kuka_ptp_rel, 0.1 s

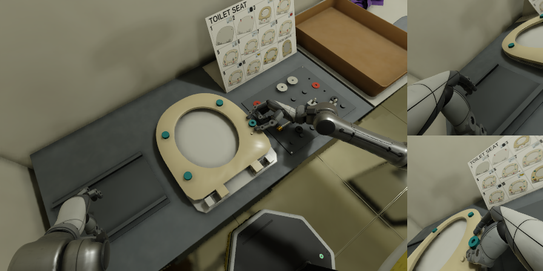R joints -5 24 -24 106 51 -25 42, 532 -126 45, 16 89 -42, 98 -18 -1, 23, tips 14 24 134, 16 78 135, 6 47 80, -11 43 71. L joints -1 57 -14 113 43 -55 20, 534 456 103, 0 -1 -100, -98 18 0, 83, tips 10 -1 134, 25 -101 135, 7 -101 136, -11 -43 71. Torso joints 844. Base. Camera 295 226 711, 40 -22 -89, -56 -83 -4

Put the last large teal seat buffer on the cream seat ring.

R: GRIP(17.5)
L: GRIP(83.8)
